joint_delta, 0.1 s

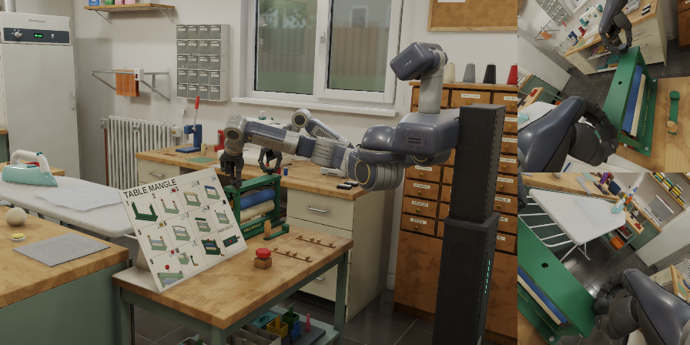R joints 16 72 -37 63 37 -86 8, 677 -147 209, 0 0 -100, 97 24 0, 23, tips 11 27 124, 24 66 124, 5 64 124, -10 42 56, -22 41 51. L joints -31 90 75 62 -47 -92 -71, 642 110 210, -1 0 -100, -70 72 1, 23, tips 22 -27 124, 23 -68 125, 5 -62 124, -10 -41 57, -22 -41 51. Torso joints 554. Base. Camera -436 1483 644, 57 -79 -22, -81 -59 3

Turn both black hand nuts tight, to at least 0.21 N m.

R499501499499499499502501t498498500i500501500m501502500r500499501l501499501 L498500499500500497499499t500501500i500499500m500499500r501500500l500502500 B500500500
